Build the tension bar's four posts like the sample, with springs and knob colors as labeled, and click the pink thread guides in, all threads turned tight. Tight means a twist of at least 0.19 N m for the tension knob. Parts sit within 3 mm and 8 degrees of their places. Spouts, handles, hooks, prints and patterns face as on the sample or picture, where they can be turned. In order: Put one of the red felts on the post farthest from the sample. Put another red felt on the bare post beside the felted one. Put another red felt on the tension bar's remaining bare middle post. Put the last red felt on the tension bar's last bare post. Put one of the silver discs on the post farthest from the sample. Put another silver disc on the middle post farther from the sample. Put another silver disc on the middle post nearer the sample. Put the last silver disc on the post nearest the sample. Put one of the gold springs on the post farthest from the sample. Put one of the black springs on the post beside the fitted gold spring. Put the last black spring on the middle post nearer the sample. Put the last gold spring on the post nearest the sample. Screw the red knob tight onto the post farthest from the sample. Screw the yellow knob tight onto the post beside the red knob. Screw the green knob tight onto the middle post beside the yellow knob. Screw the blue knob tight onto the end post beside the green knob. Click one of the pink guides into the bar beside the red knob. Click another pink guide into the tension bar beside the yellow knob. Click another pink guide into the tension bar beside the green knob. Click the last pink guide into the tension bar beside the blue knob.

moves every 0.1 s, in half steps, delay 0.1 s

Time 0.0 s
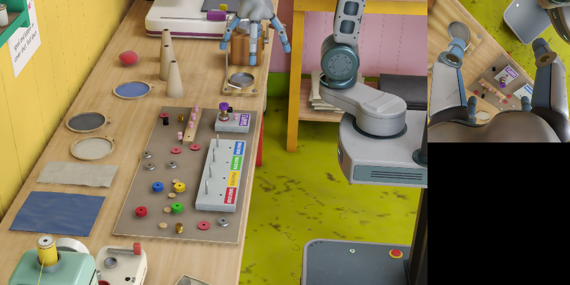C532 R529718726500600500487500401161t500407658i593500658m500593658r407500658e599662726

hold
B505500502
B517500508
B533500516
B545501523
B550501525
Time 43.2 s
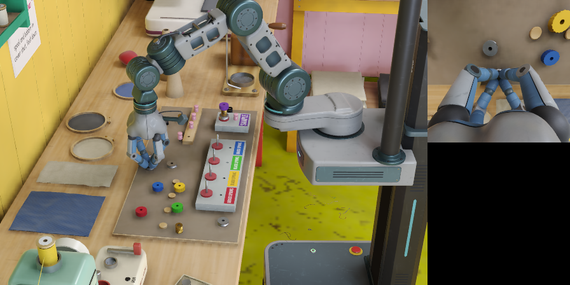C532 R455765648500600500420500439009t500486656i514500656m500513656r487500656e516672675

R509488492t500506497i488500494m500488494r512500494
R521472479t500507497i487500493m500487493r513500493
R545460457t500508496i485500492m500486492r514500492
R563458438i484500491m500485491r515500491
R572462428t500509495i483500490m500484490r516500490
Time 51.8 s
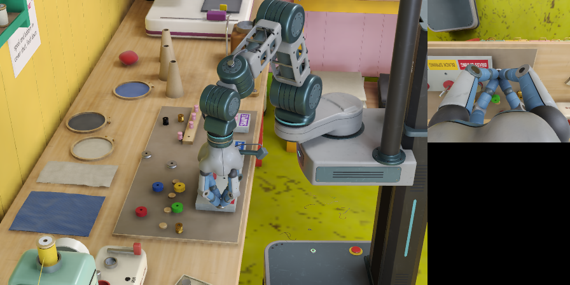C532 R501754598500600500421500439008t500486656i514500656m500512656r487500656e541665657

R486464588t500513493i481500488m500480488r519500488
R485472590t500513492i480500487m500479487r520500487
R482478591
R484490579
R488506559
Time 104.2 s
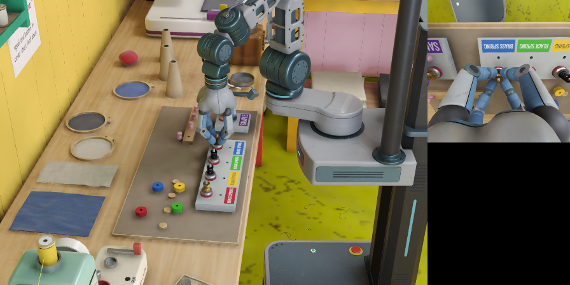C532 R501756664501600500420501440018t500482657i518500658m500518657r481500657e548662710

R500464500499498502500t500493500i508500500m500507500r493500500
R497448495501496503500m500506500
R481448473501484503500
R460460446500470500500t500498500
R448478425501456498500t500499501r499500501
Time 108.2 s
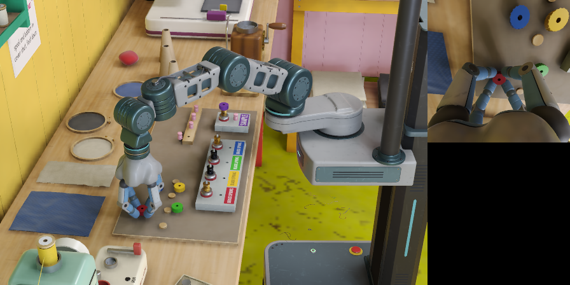C532 R456763597500600500577500436021t500481657i520500657m500521657r480500658e508693649

R589452532500400500500
R598456534501396498500
R601460533501396498500
R601464533501398498500
R591472530501406498500
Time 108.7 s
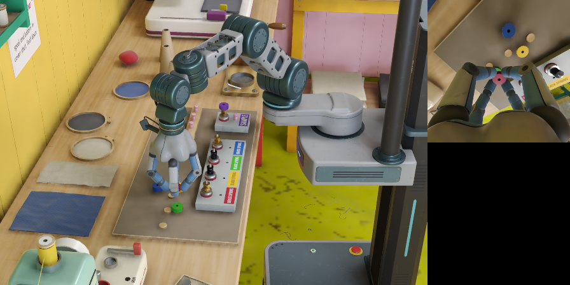C532 R480752605500600500598501522021t500481657i520500657m500521657r480500658e523677665

R574486525501422498500
R549496517501446498500
hold
R504500501501494498500
hold
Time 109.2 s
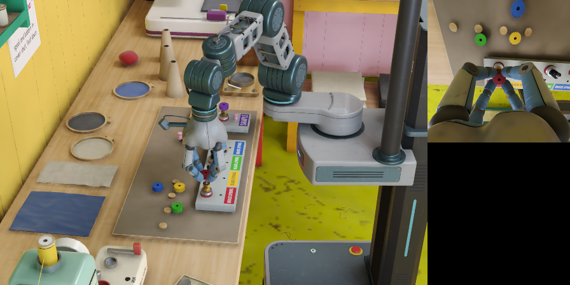C532 R493749610500600500575500566021t500481657i520500657m500521657r480500658e529673672

hold
R501500498
R503504499
R503508499
R503510499
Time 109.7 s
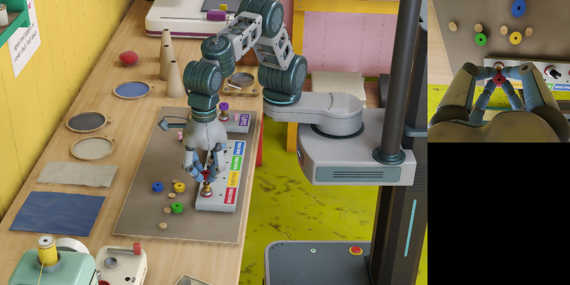C532 R493750610501600500575500566021t500481657i520500657m500521657r480500658e529673671

R500510500
R500508500
R500508500
Rt500511496
hold
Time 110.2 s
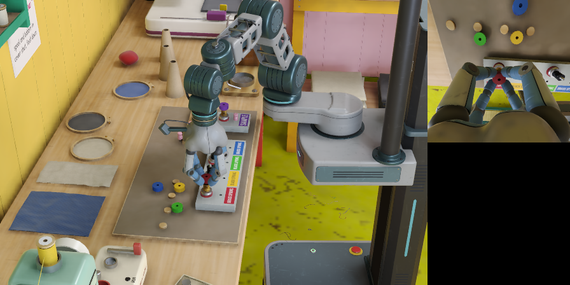C532 R494752610501600500575500566021t500481657i520500657m500521657r481500657e529673671

hold
hold
R500500500500514500500
R500500500500532500500i483500491r517500491
R500500500500564500500e499504502
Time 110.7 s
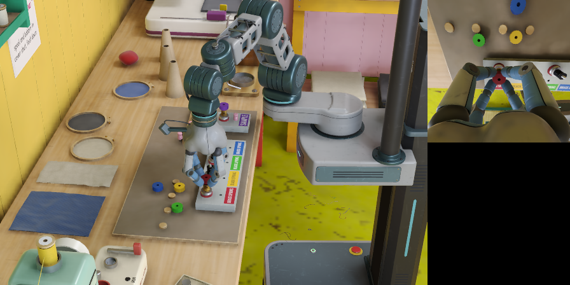C532 R493752610500600500582500557021t500481658i520500657m500521657r480500658e529673671

R500500500500594500500t500510495i484500492m501484492r516500492
R500500500500608500500m501485492
R500500500500612500500m501485492
R502500501500612500500m501485492
R503500499500612500500
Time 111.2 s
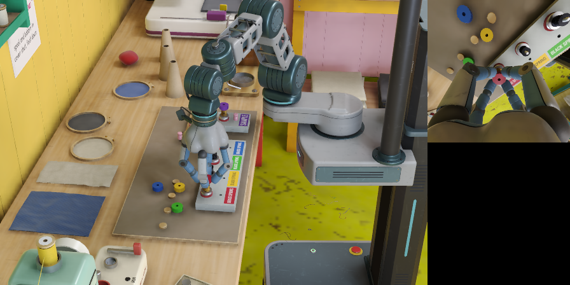C532 R493752610500600499595500467021t500481657i520500657m500521657r480500658e529673671

R501500498500612500500
R501500498501612498500
R501500498501612498500
R501500498500612500500e500502500
R501500498500612500500
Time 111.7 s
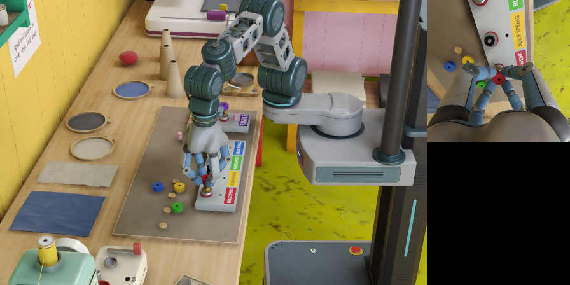C532 R494752610500600500521500402021t500481657i520500657m500521657r480500658e530672671

R501500498500612500500
R501500498500612500500t500510496i485499493m501485493r515499493
R501500498500612500500
R499500497500612500500
R499500497500612500500
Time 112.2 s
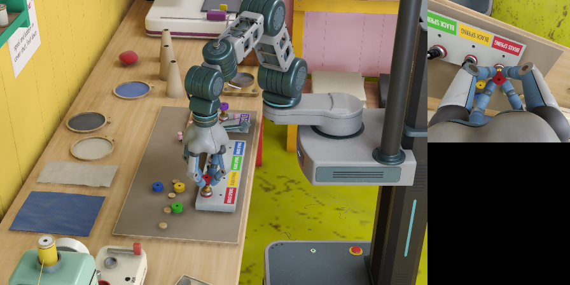C532 R494752610500600501428500431021t500481658i520500657m500521657r480500658e530671670

R499500497499612502500
R499500497499612502500
R498500499500612500500
R498500499498612499500e497502503
R498500499499612502500
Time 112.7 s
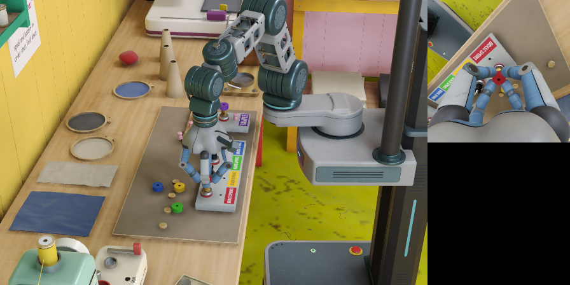C532 R494752610500600501403500526021t500481658i520500657m500521657r480500658e530670669

R498500499499612502500
R498502499500614500500
R498500499500612500500t500510495i485499493m501485492r516499492
R500502500500612500500
R500502500499612502500
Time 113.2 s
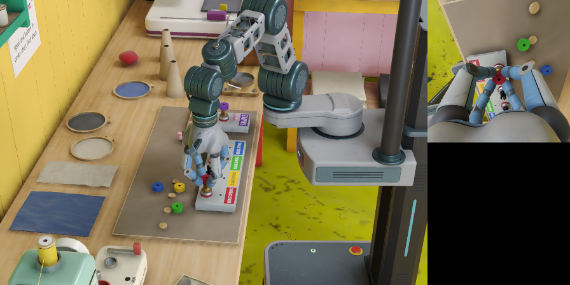C532 R494752609501600500472500596021t500481657i520500657m500521657r480500658e531669668

R500500500499612502500
R500500500500606500500
R500500500500566500500
R500500500500524500500
R500500500500504500500
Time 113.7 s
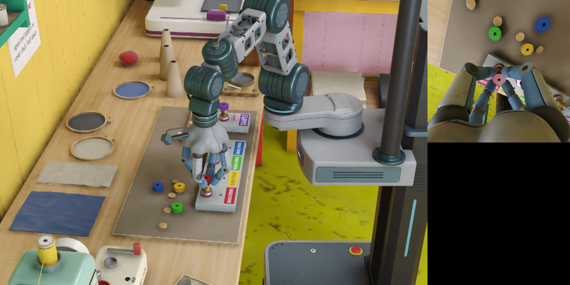C532 R494752610500600500541500591021t500481657i520500657m500521657r480500658e532668668

hold
hold
R499500502500502500500t500505498i492499497m500492497r508499497
R499500502500500500500t500499500i499500500m500499500r499500500
R499500502500488500500t500498500i502500500m500502500r498500500
R499502502500470500500t500496500i504500500m500504500r496500500
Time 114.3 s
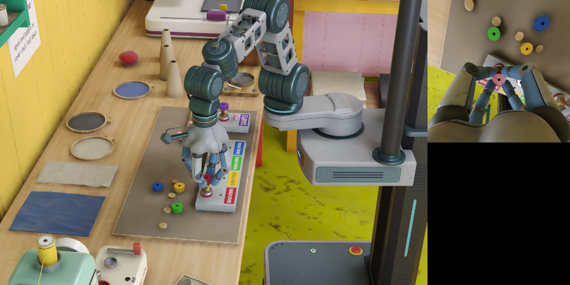C532 R494752610500600500540500591023t500479658i521500658m500522657r479500658e532668668

R502502501500436500500t500491499i509500499m500509499r491500499e492506504
R502500501500404500500t500490500i508500500m500509500r491500499
R499500502500390500500t500494500i505500500m500504501r495500500
R500500500500386500500t500499500r499500500
R501500498500386500500
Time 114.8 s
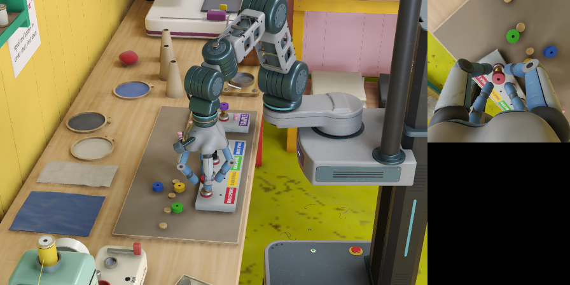C532 R494753610500600500469500595042t500469657i529500657m500530657r470500658e531669669

R500500500500386500500
R500500500500386500500
R500500500500386500500
R499500502500386500500
R500500500500386500500
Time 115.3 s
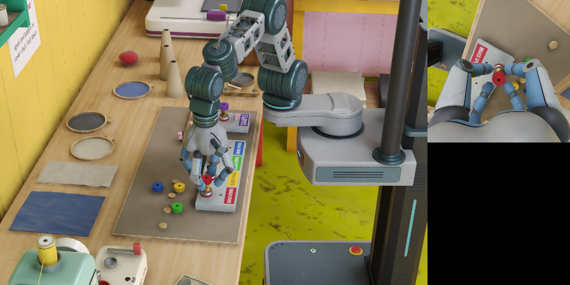C532 R494753610500600500402500521040t500470657i529500657m500529658r470500658e530670669

R500498500500386500500
R500498500500386500500
R500500500500386500500e494510505
R500502500500386500500
R499500502500386500500
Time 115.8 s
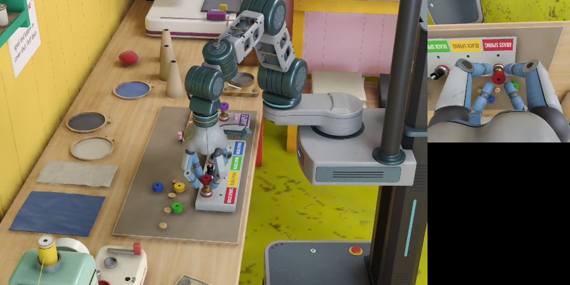C532 R494753610500600500433500426040t500470657i529500657m500529658r470500658e530672670

R500500500500386500500
R500500500500386500500
R500500500500386500500
R500498500500386500500
R500500500500386500500
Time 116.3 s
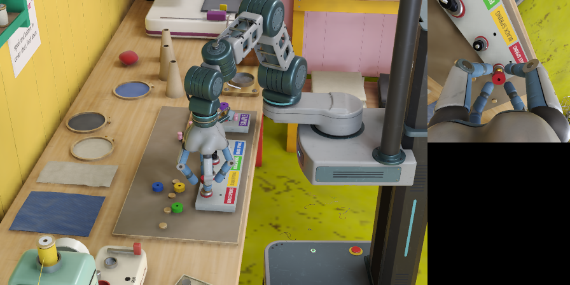C532 R494753610500600500530500405040t500470657i529500657m500529658r470500658e529672671

R500500500500386500500
R500500500499386502500
R502500501499386502500
R502500501500386500500t500504500i495500500m500494500r505500500
R500500500500386500500
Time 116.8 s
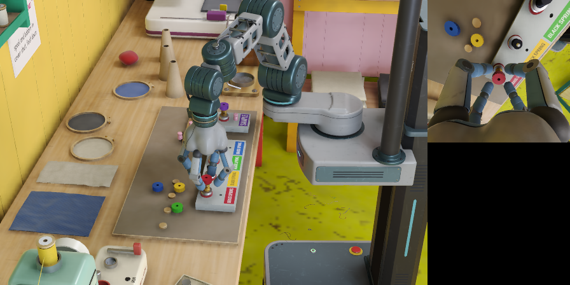C532 R494753610500600500598500478040t500470657i529500657m500529658r471500658e529673671

R498500499500386500500t500504500i495500500m500494500r505500500
R500498500500386500500t500505500i495500500m500494500r505500500e499510504
R500500500500394500500i495500500m500494500r505500500
R499500502500432500500t500505500i495500500m500494499r505500500
R500500500500476500500t500505500i495500500m500499499r505500500
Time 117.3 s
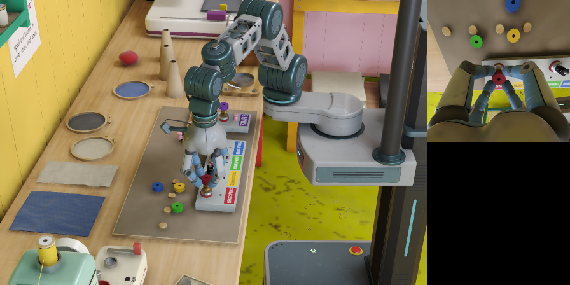C532 R494753610501600500572499569025t500477657i522500658m500521658r478500658e529674671

R500500500500510500500t500502499i496500498m500495497r504500498
R500500500500532500500t500505497i490500495m500488495r509500495
R500500500500566500500t500508495i485500492m500482492r515500492
R500500500499596502500t500509495i484500492r515500492
R500500500499610502500
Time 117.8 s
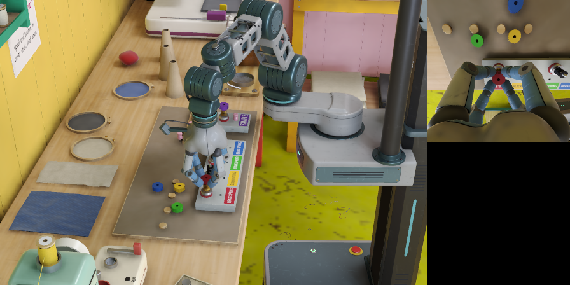C532 R494753610501600500589499545022t500479657i520500657m500520658r480500657e529674671

R500498500500614500500t500508496
R500498500500614500500
R500498500500614500500
R500498500500614500500
R500500500500614500500
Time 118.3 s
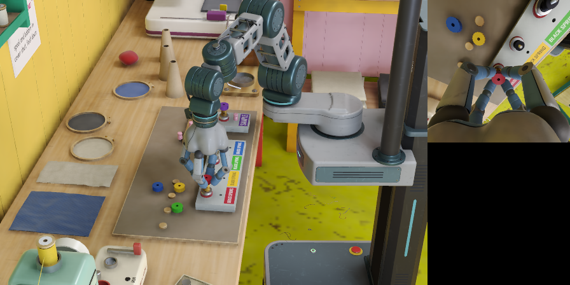C532 R494753610500600500584500446021t500479656i520500657m500519658r480500657e529672671

R500498500500614500500e499502502
R499498502500614500500
R499500502500614500500
R500500500500614500500
R500498500500614500500
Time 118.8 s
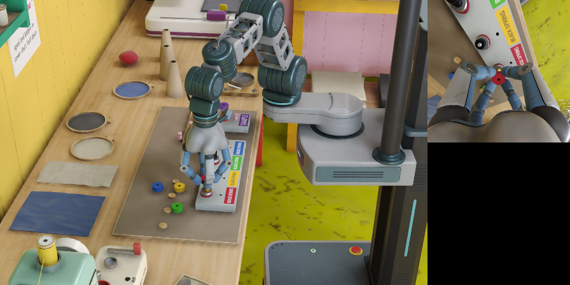C532 R494753610500600500496500400021t500479656i520500657m500519658r480500657e530672671

R500498500500614500500
R500500500500614500500
R500500500500614500500
R502498501500614500500
R502498501500614500500
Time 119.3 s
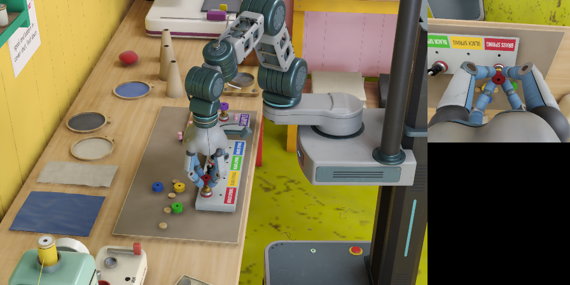C532 R493753610499600500412500453021t500479656i520500657m500519658r480500657e530671670

R502500501500614500500
R500500500500614500500e498502499
R500500500500614500500
R500500500498614499500
R500500500498614499500
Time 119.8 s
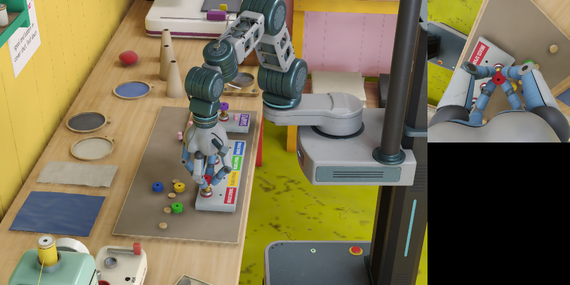C532 R494753610500600501415499552021t500479656i520500657m500519658r480500657e530670669

R500498500500614500500
R500500500500614500500
R500500500500614500500
R500500500500614500500
R501500498500606500500
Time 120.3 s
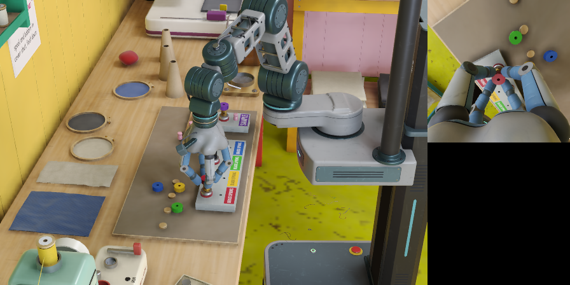C532 R494753610500600500502500600021t500479656i520500657m500519658r480500657e531669668

R500500500500568500500
hold
R500500500500504500500
hold
hold
